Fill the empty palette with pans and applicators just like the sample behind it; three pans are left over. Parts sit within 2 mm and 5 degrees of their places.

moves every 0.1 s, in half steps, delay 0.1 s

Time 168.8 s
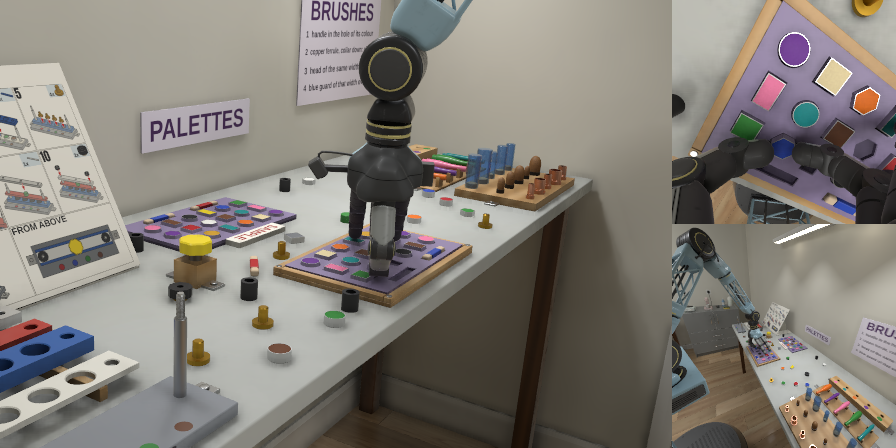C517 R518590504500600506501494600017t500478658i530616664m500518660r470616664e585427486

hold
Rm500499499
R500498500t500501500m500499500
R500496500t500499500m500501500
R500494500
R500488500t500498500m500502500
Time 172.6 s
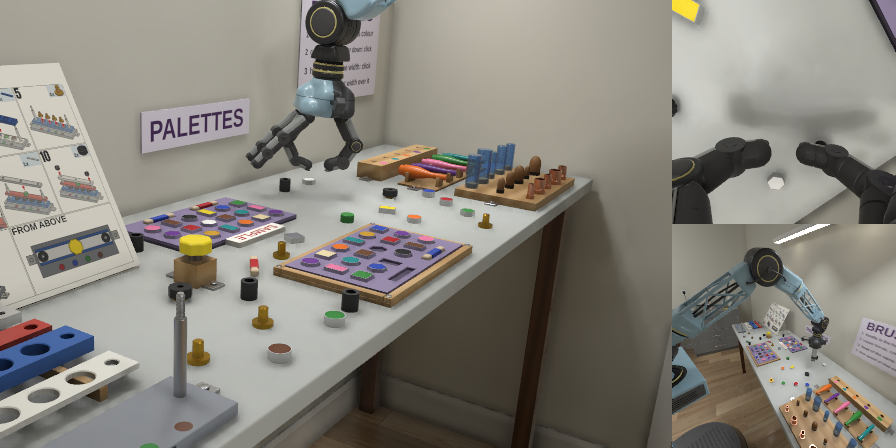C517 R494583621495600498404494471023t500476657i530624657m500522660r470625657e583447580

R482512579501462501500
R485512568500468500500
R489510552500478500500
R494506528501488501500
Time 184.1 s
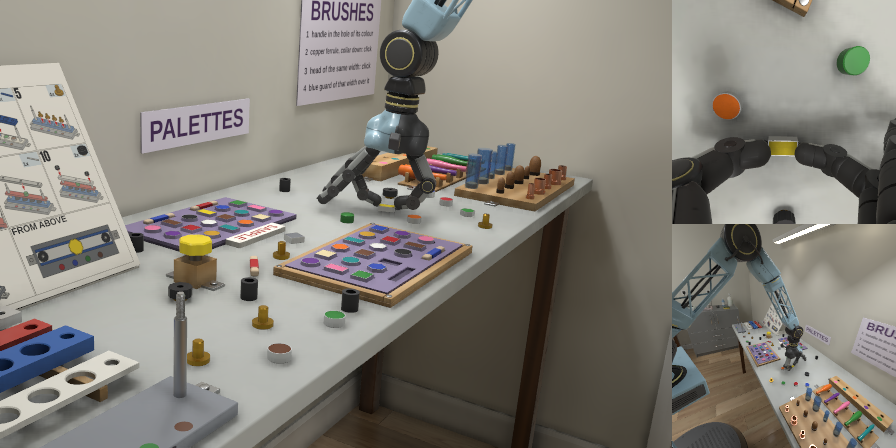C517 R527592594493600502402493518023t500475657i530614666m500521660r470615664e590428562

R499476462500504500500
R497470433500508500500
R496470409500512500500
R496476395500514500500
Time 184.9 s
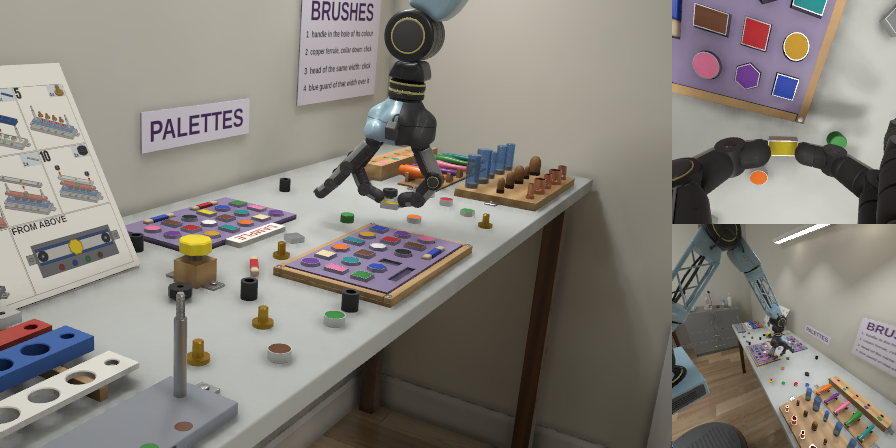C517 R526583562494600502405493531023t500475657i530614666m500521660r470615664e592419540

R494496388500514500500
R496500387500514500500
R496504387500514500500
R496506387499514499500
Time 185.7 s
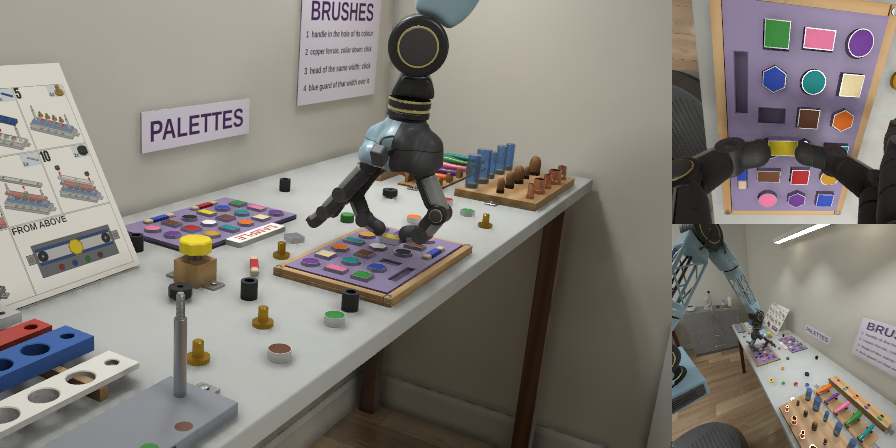C517 R523585518494600504413493549023t500475657i530614666m500521660r470615664e590418511

R500508477
hold
hold
hold
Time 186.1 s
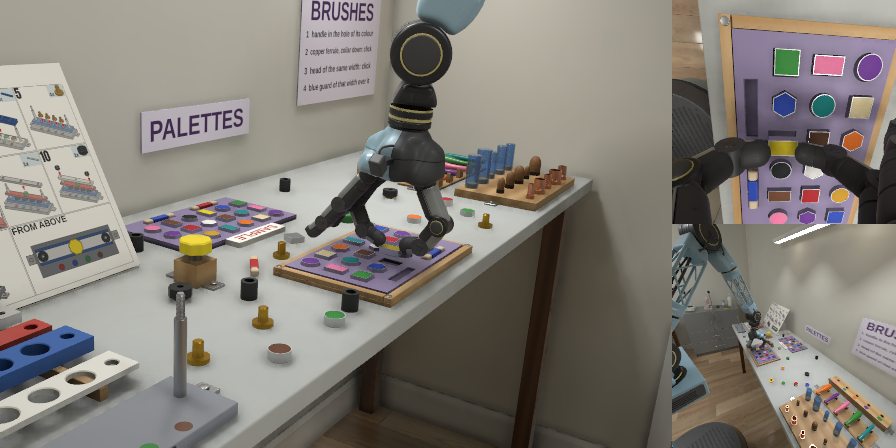C517 R523586513494600503414493550023t500475657i530614666m500521660r470615664e589419506

R499510501
R499520501500502500500
R500524500
R500516500
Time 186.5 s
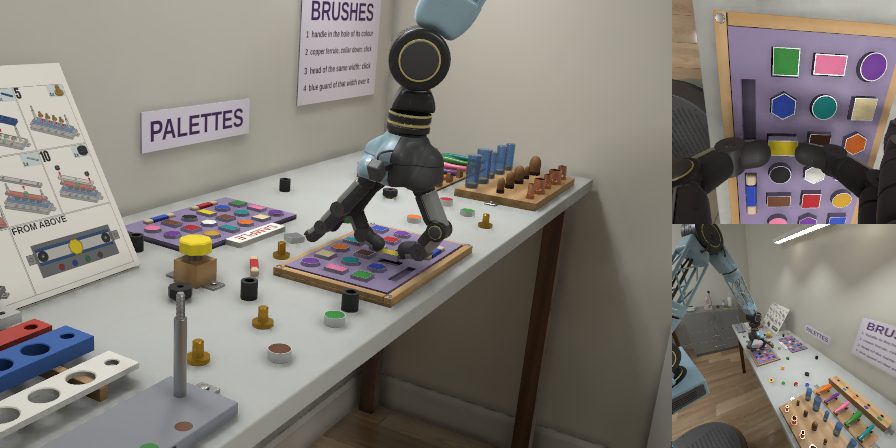C517 R523589513494600503414493551023t500475657i530614666m500521660r470615664e588420506

R500508500
hold
hold
hold
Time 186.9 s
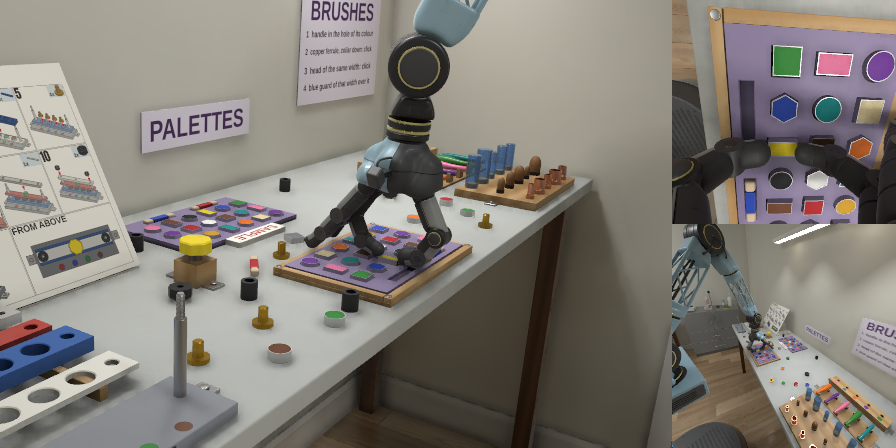C517 R523590513494600503414493551023t500475657i530614666m500521660r470615664e586422506

hold
R500498500t500501500i500503498m500499499
Rt500501500i500501500m500499500
R500496500t500499500m500501500
R500494500
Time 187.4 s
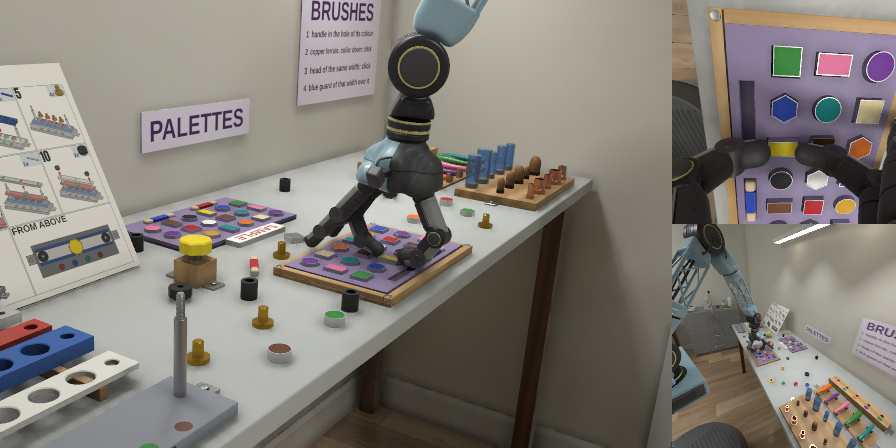C517 R523590513494600503414493551023t500475658i530615666m500521660r470615664e586422506

R500488500t500498500i500498502m500502500
R499480501500498500500t500502500i500511491m500498500r500509493
R482468504499490501500t500506500m500495500
R462458507494482503500r500507494
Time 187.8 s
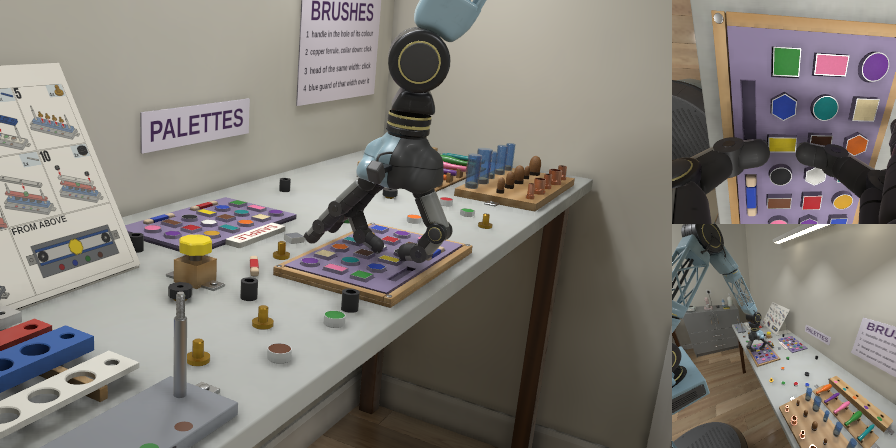C517 R523588513494600503414493551024t500474658i530616665m500522660r470617663e588420506

R433454515491474503500
R412458521490468504500t500499500i500501499m500499499r500501500
R396470525487464504500t500499500i500498502m500498499r500497503
R392486524487464504500t500501500i500500499m500500501r500500501
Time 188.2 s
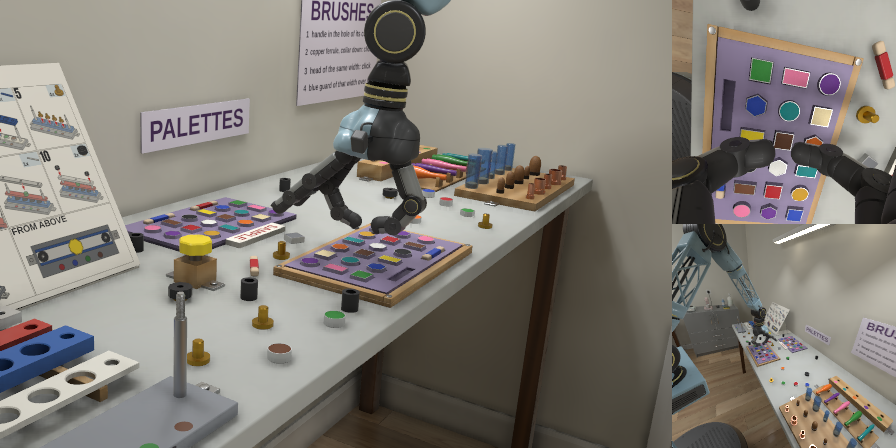C517 R511579516492600498407493536015t500479658i530624657m500517660r470625657e588419515

R391502520486464503500t500501500i500499500m500499500r500499500
R391514508486464503500i500499501m500499500r500499500
R397528491486464503500i500504497m500499500r500502498
R407540473486466503500t500502500m500501500
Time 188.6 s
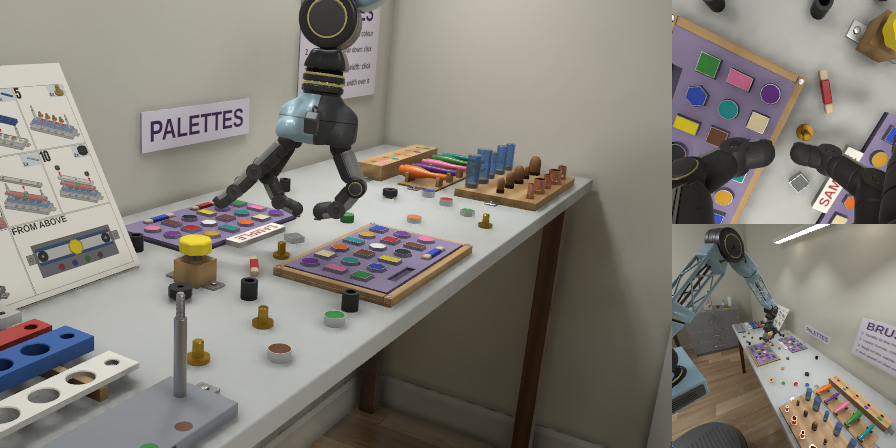C517 R490579520493599487401494511014t500479658i530620662m500516660r470622659e578429529

R433542459489472503500
R457536461490478501500i500503497
R482518473
R495508489i500503497
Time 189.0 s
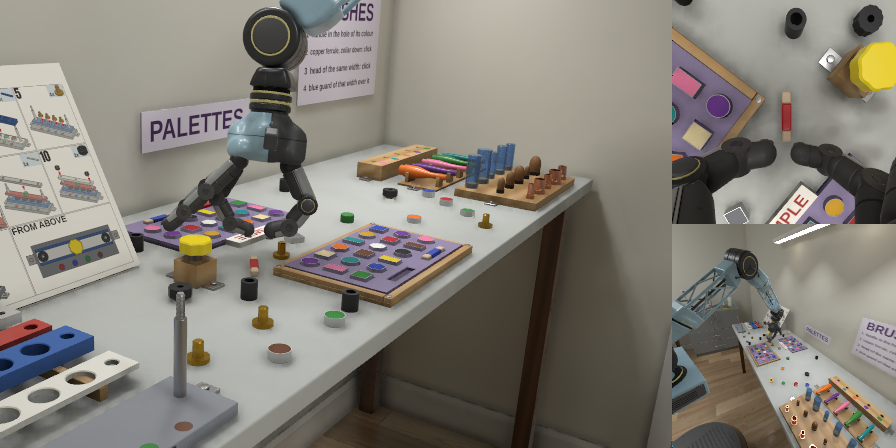C517 R475586513496598478401494491013t500481658i530622659m500517660r470624657e566444535

Ri500504496
Ri500504496
hold
R500510500i500504496
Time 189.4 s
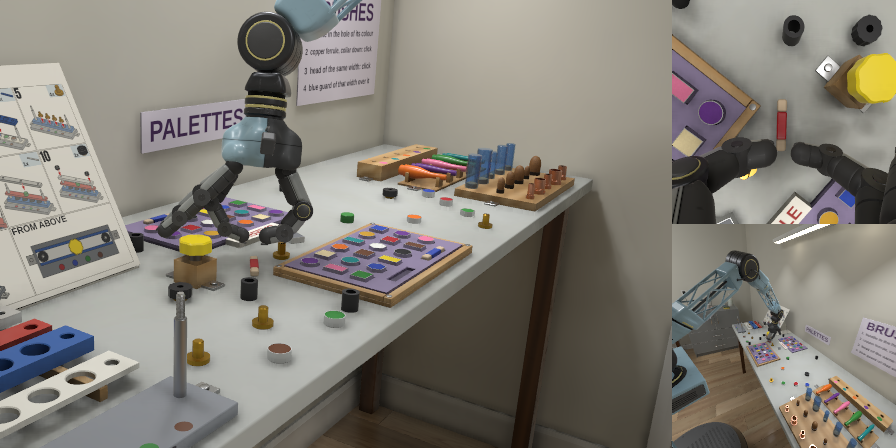C517 R474587512496597477401494490013t500481658i530622659m500517660r470624657e565445536

R500526500500498500500i500503497
R500536500
R500532500
R500518500
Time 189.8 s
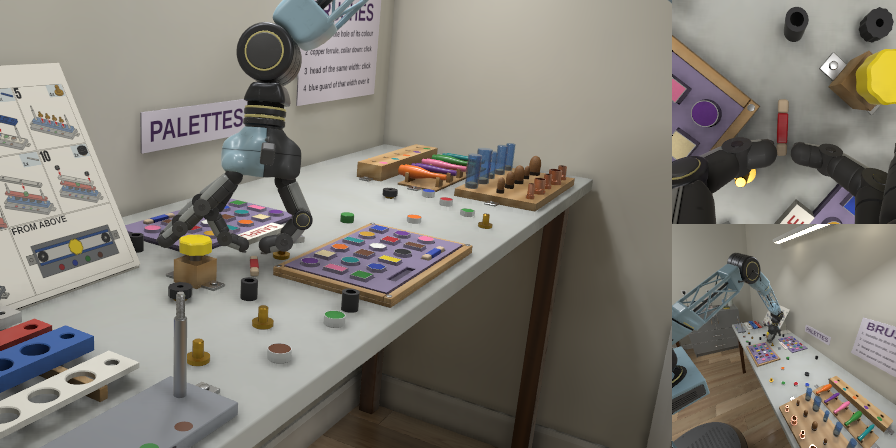C517 R474591512497597477401494489013t500481658i530621660m500517660r470624657e563447536

hold
Ri500503497
Rt500502500m500499500
Rt500505500m500495500
Ri500504496
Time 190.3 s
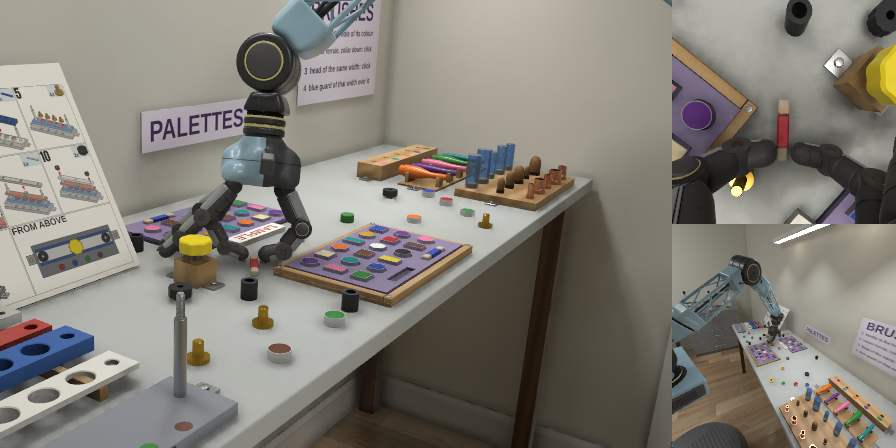C517 R474594512496597477401494489013t500481658i530620661m500517660r470624657e562449536

Rt500504500m500495500
Rt500499500m500499500
Rt500500499i500503497m500498499r500498502
Ri500502498m500499499r500496504
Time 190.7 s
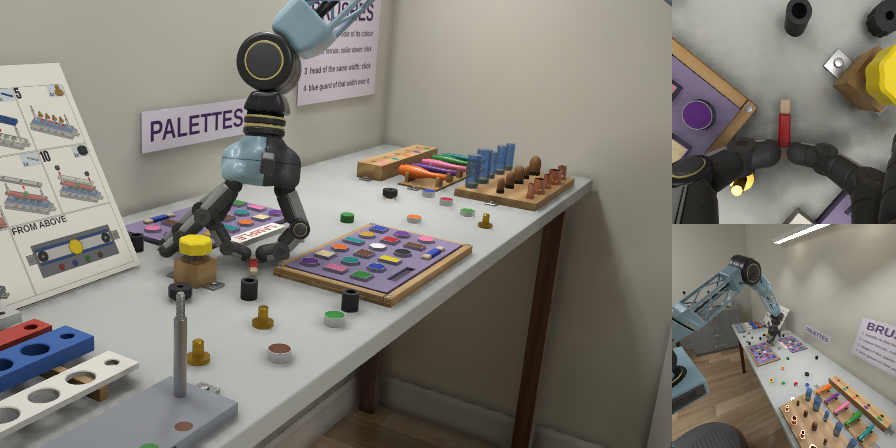C517 R474593512496597477401494489005t500485658i530620661m500513660r470624657e562449536

Rt500501499i500501499m500498499r500495504
Rr500494505
Rt500501500i500502498
Rr500497502
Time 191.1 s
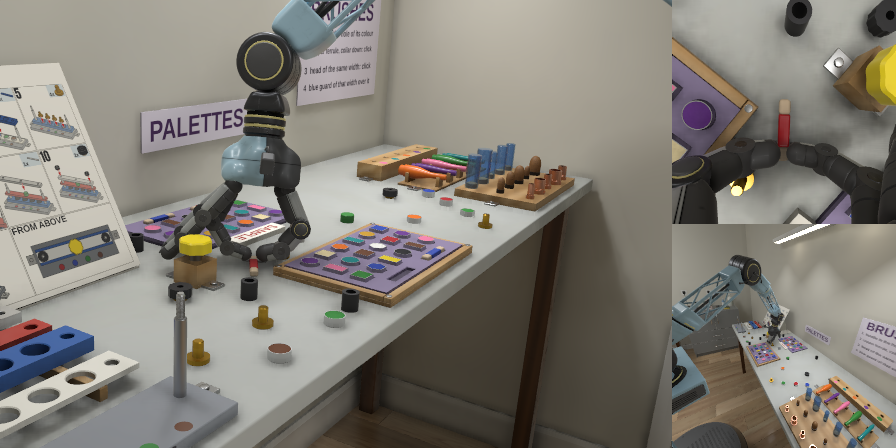C517 R474594512496597477401494489005t500484657i530617663m500513660r470619662e562449536

hold
R493502498
R480502497
R475502497
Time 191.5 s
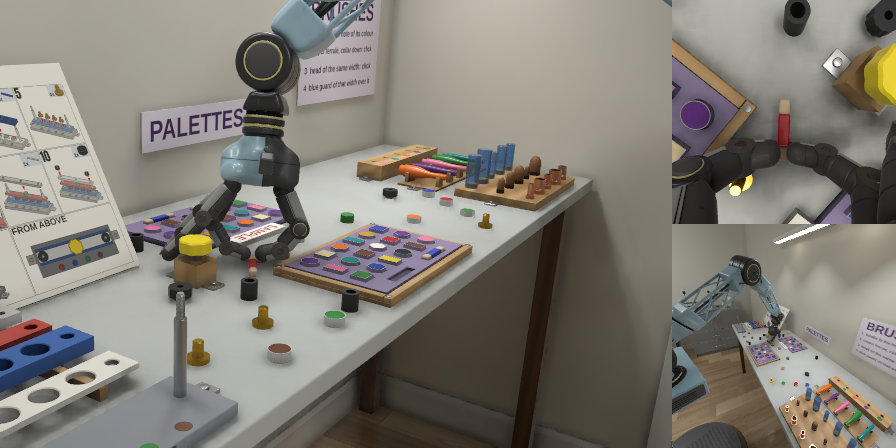C517 R474594512496597477401494489005t500484658i530615665m500513660r470616664e562449536

R477500497
R484500498i500502498m500499500
Rt500500499i500501500m500500501
Rt500499500m500501500
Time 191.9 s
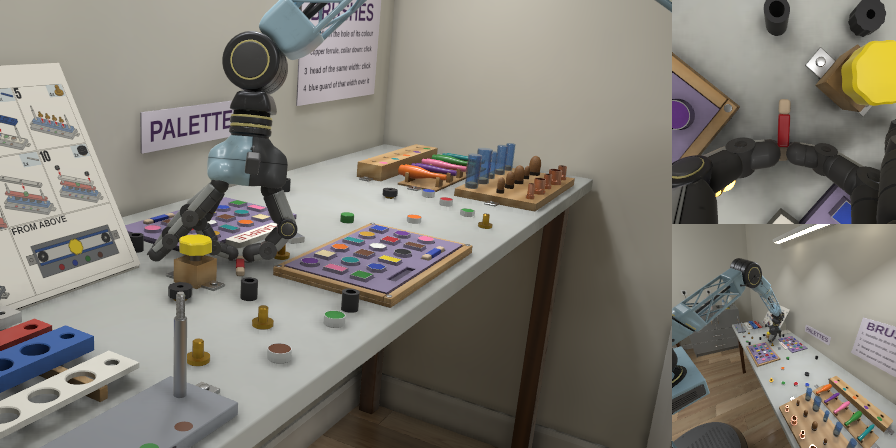C517 R469594511497597477401494489005t500484658i530614666m500513660r470616664e560452535

Ri500502499
Rt500498500i500500501m500502499
Rt500498500i500499501m500502500
Rt500498500i500501499m500503500r500501499
Ri500506495r500505497
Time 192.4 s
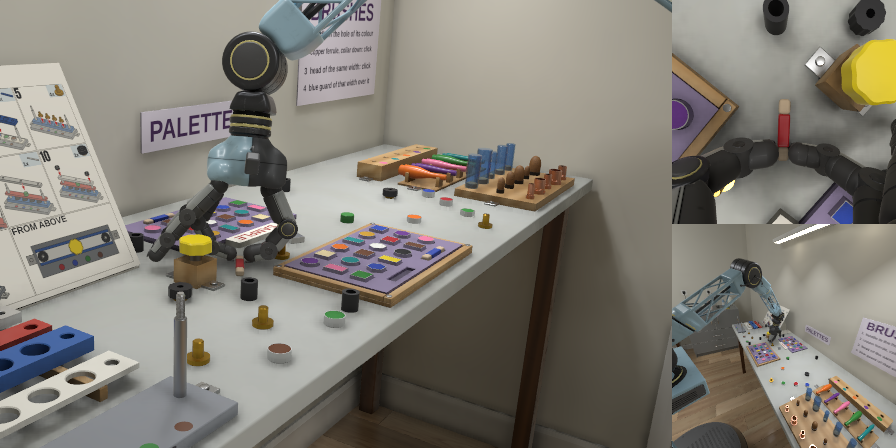C517 R469594511496597477401494489009t500482658i530615665m500515659r470616664e560452535

R500500494i500507494r500507495
R502500482i500505496r500505496
R503502475i500505496r500503497
R503502477i500505496r500504497
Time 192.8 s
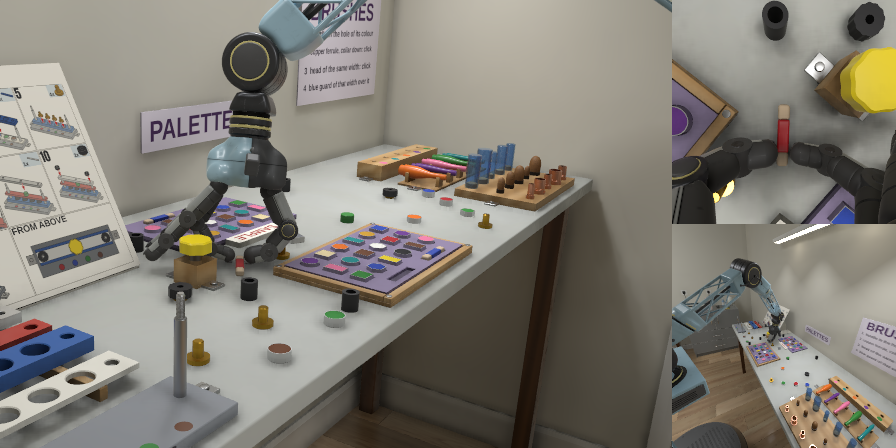C517 R470594509496597477401494489012t500482657i530618663m500516660r470621660e560452535

R503500489i500505496
Ri500504496r500503497
Ri500503497
Rt500501500m500499500
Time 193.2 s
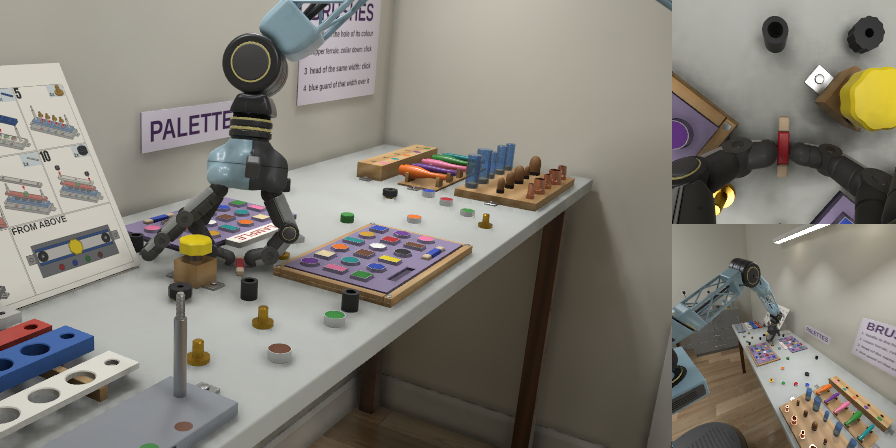C517 R470594507496597477401494489012t500481657i530623659m500516660r470625657e560451533

Rt500505500m500496500
R500500500
Rm500496500
Rt500499500m500499500
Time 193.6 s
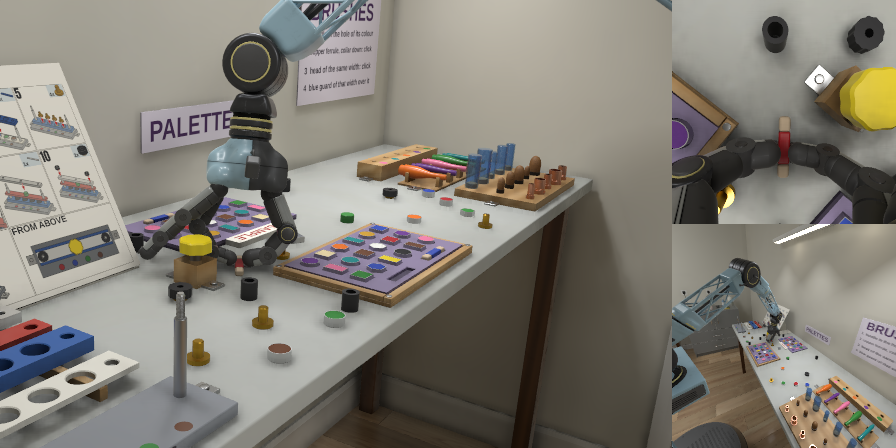C517 R470594507496597477401494489006t500485658i530624657m500514660r470625657e560451533

Rt500499500i500497503m500498499r500496503
Ri500494505r500494505
Rt500501500r500494505
Rr500495504
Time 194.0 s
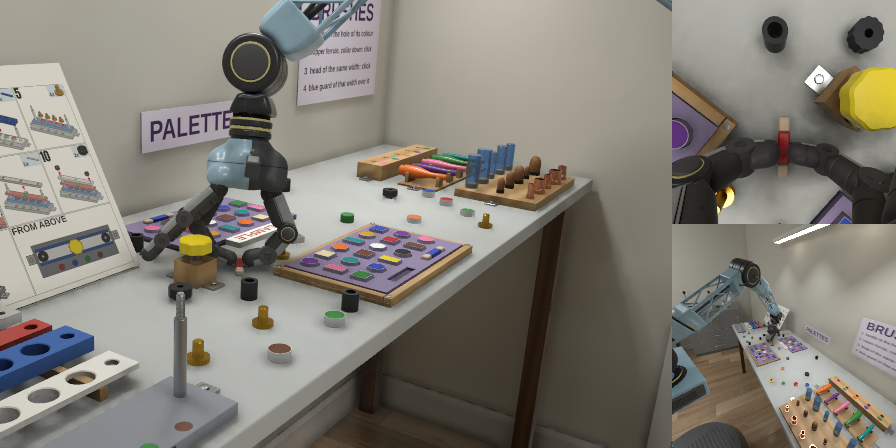C517 R470594507496597477401494489007t500484658i530620661m500514660r470620660e560451533

Ri500497502
Rr500498502
hold
R500500500
R500496500
R500492500
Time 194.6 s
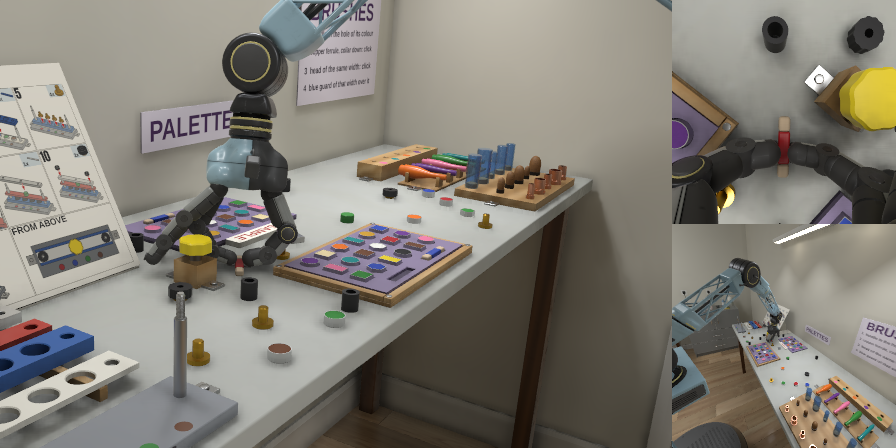C517 R470594507496597477401494489006t500484658i530616664m500514660r470617664e560451533

R500486500i500499501
R507474507500504500500m500498500
R518458519501510501500
R538440533500520503500
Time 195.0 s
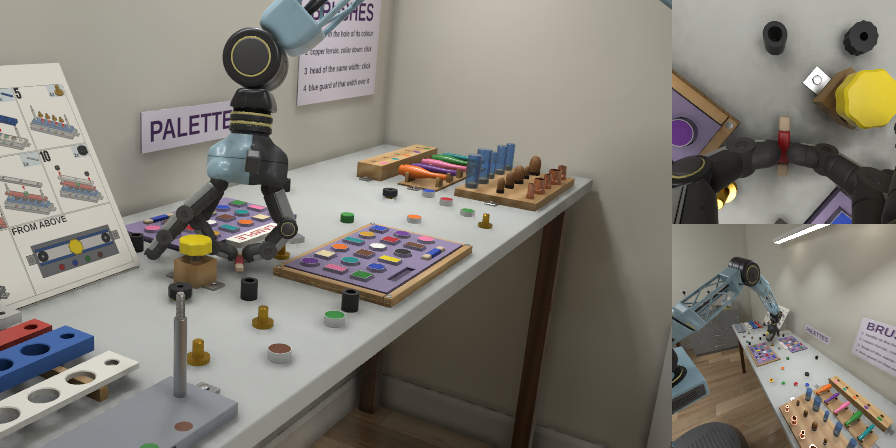C517 R470591507496597477401494490005t500485658i530616664m500513660r470616664e561450533

R559430540500526503500t500501499m500498499
R581432544499530501500
R599444535499530501500
R609466523501532501500
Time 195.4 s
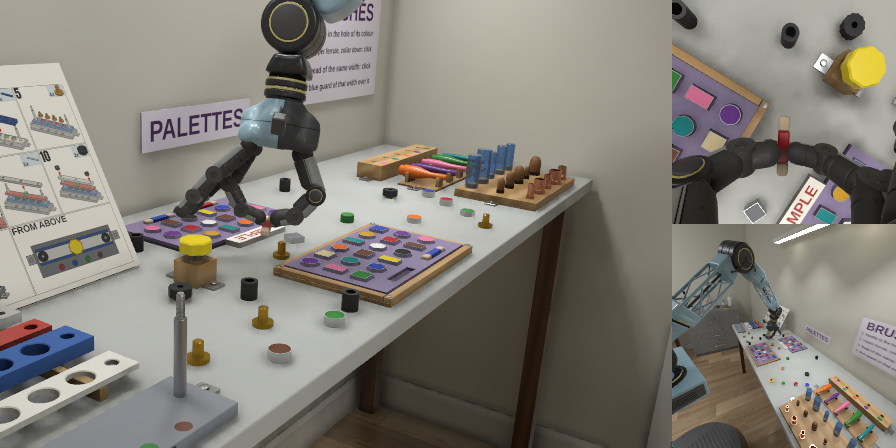C517 R481579514490597478401491506005t500485658i530615664m500513660r470616664e574434535

R616486507501532501500
R616508490500530500500
R615524478500530500500
R607536463501530501500
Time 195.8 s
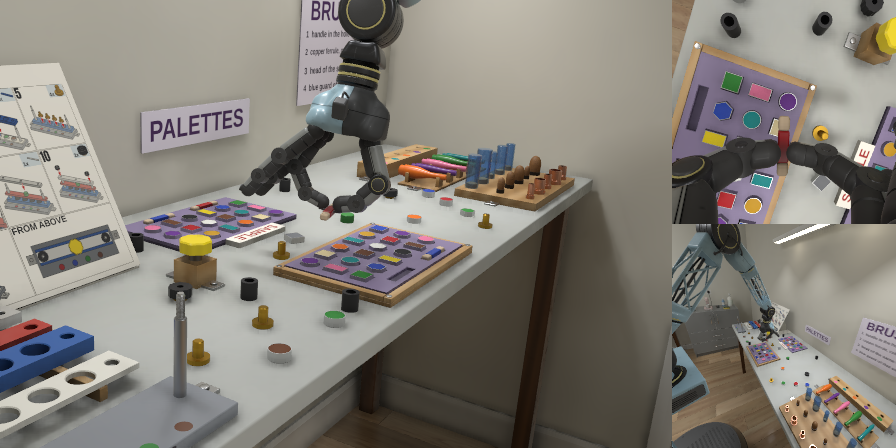C517 R504575516484597481405489528005t500484658i530615664m500513660r470616664e590419533

R597544448501530501500
R577546442501528501500
R553540446501522499500
R532526458501514499500
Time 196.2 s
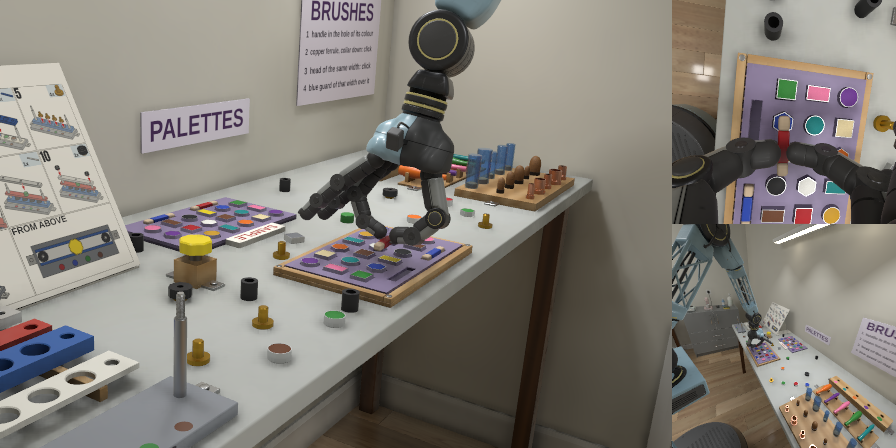C517 R523583507478596485413487547005t500484658i530615664m500513660r470616664e594415526

R513512479
R503504497500502500500
R499500501
hold
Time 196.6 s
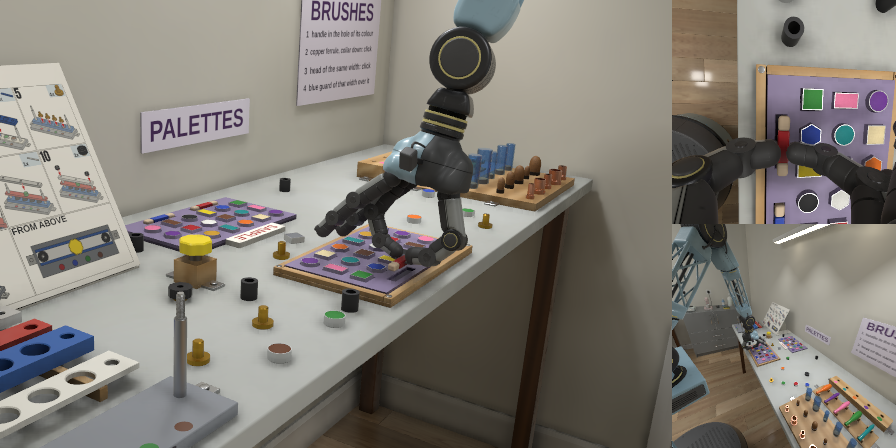C517 R527586502478597487416487553005t500484658i530615665m500513660r470616664e593416520

hold
hold
R500510500
R500520500
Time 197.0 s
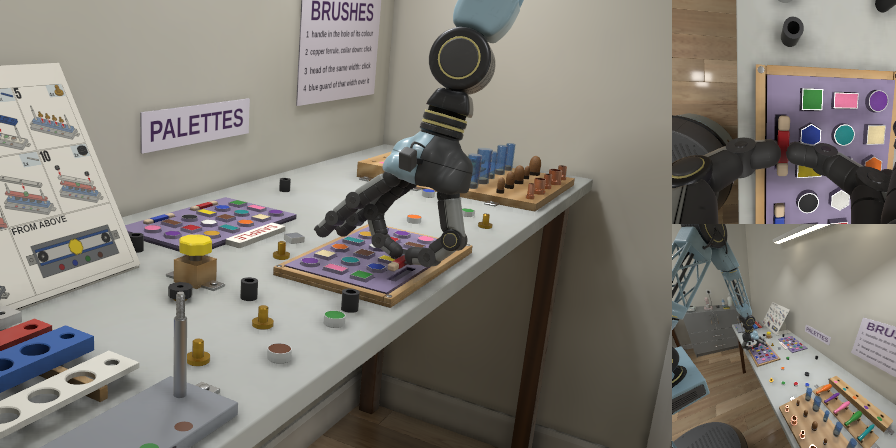C517 R526587502478597487416488553005t500484658i530615665m500513660r470616664e593416520

R500522500
R501516501
R503508500
R500504500
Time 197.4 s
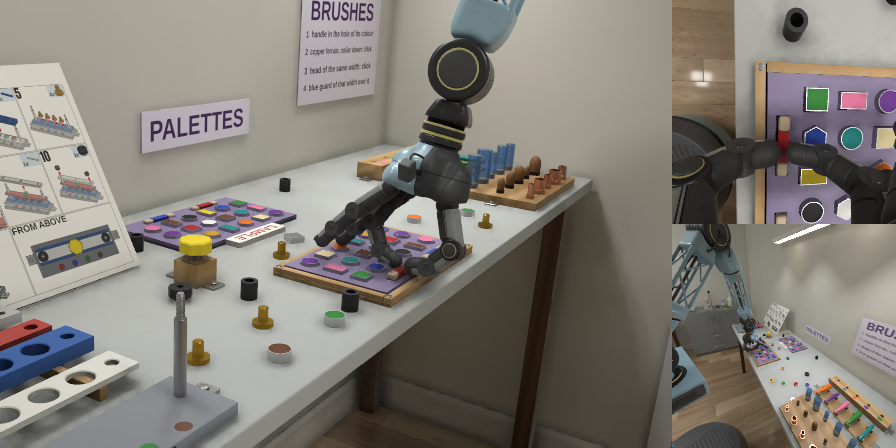C517 R527590502478597487416488553005t500484658i530615665m500512660r470616664e590418521

hold
hold
Rt500501500m500499499
R500498500t500500501m500499500
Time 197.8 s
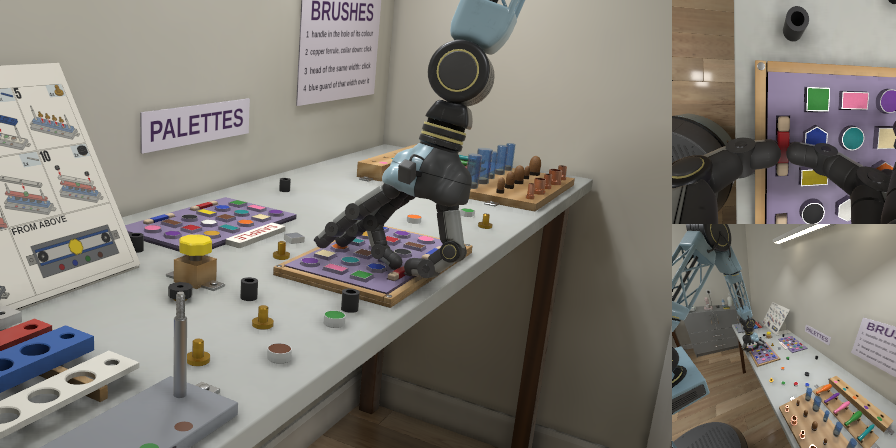C517 R527591502478597487416488553005t500484658i530615665m500513660r470616664e589419522

Rt500499500m500501500
R500494500
R500488500t500498500i500501500m500502500
R499478501i500505496m500502500r500504496
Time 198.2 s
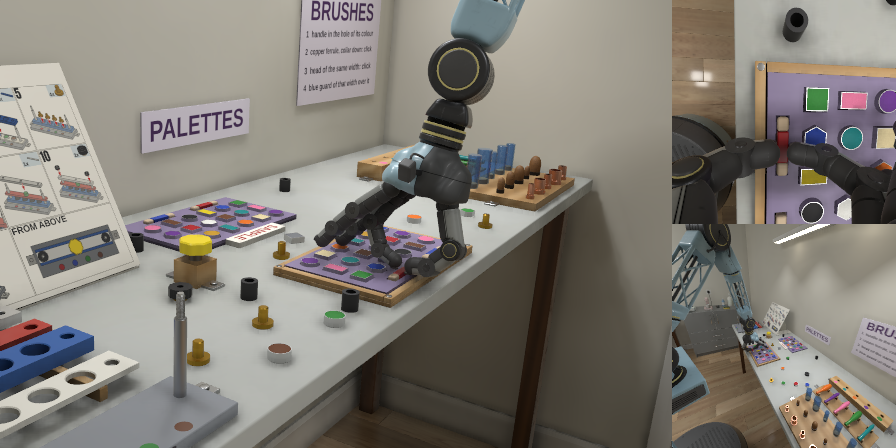C517 R527590502478597487416488553007t500484658i530615664m500513660r470616664e590418521

R493462513503500497500t500496500i500506495m500505500r500506495
R484442524504500493500t500493500i500506495m500508500r500507494
R473418535506498489500t500490500i500505496m500510500r500505496
R470406543509498486500t500488501m500511500
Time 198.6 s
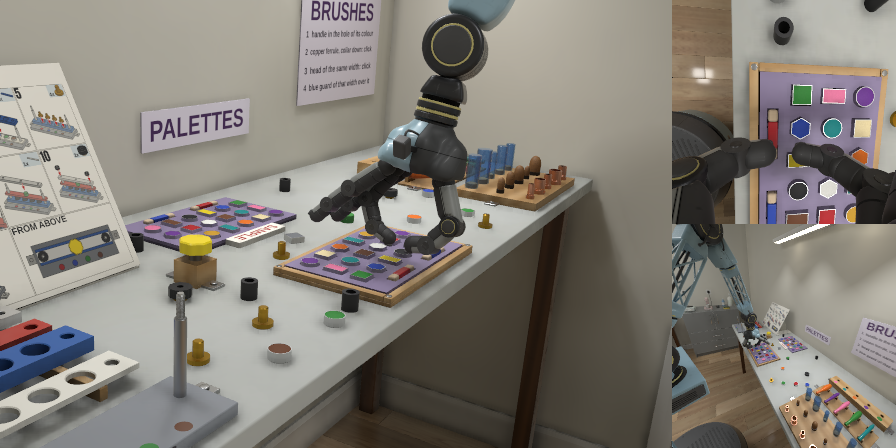C517 R525581505480597489416489553018t500479658i530623659m500520660r470622659e595414518

R468420545509498489500t500488501i500501499m500511500
R473446538507500490500t500489502m500511502r500501499
R483476525t500492501
R491490511i500502498m500504501
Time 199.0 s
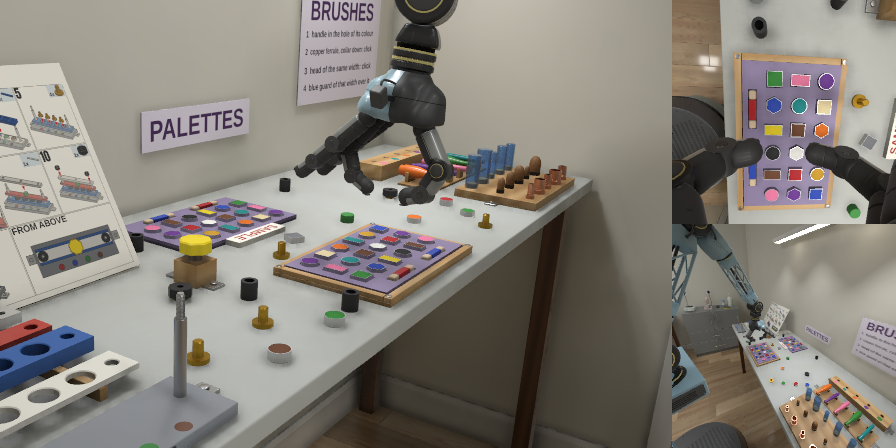C517 R519567513488599493415493552044t500466659i530623659m500533661r470624657e602410514

hold
Ri500503497
hold
hold
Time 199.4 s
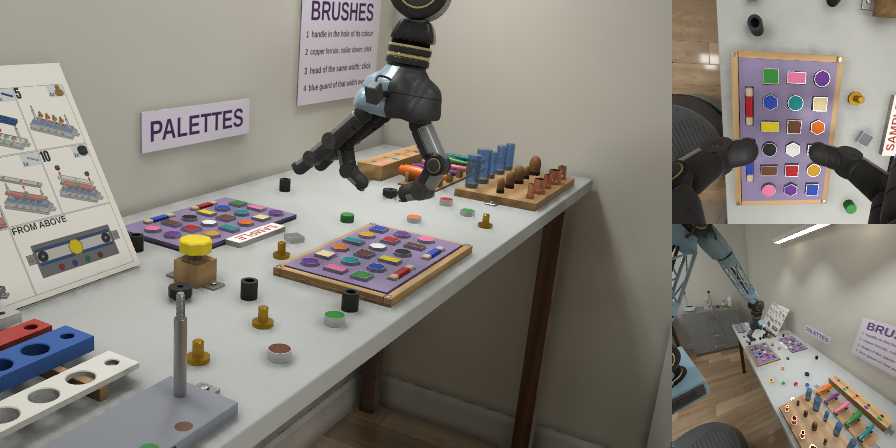C517 R519566514488599493415493552049t500462659i530622659m500535662r470625657e602410514

hold
hold
hold
hold
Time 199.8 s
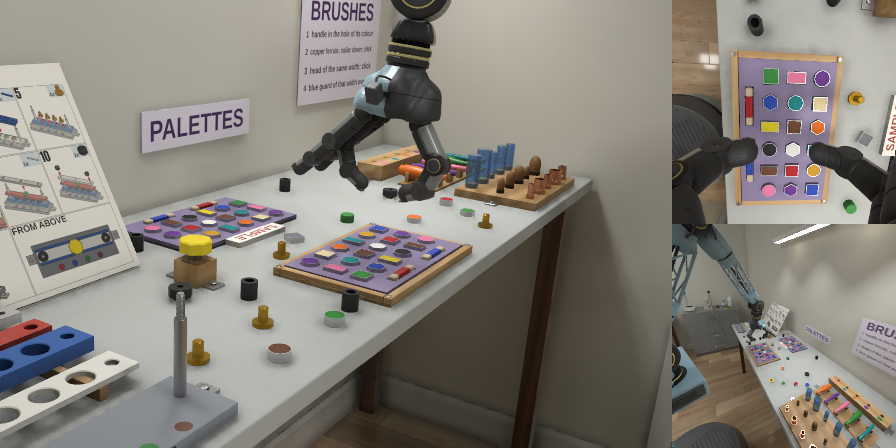C517 R519566514488599494415493552050t500462659i530622659m500535662r470625657e602410514

hold
hold
hold
hold
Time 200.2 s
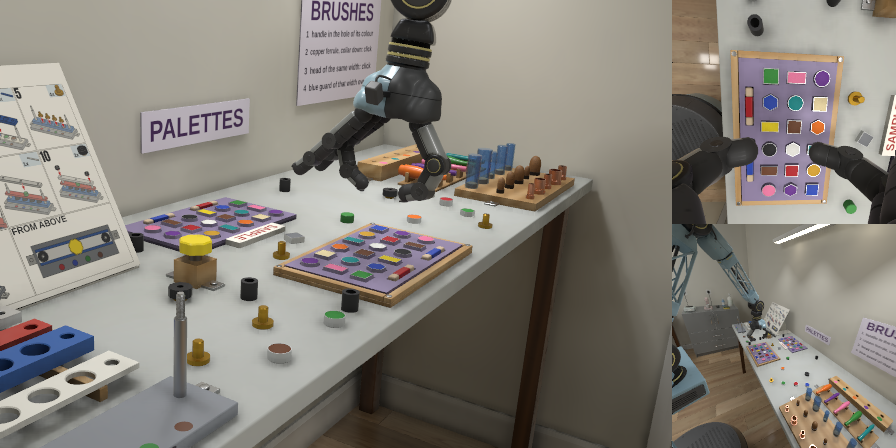C517 R519566514488599494415493552050t500462659i530622659m500535662r470625657e602410514

done
